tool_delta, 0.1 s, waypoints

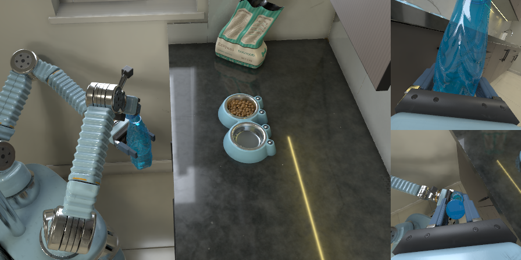R -188 875 821, 13 79 59, 98 0 -21, 36. L -169 1074 833, 80 0 -60, -60 0 -80, 81. Camera 1823, 1 77 64, 100 -1 0

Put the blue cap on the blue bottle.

R504501508500511500464 L500500500500499500490
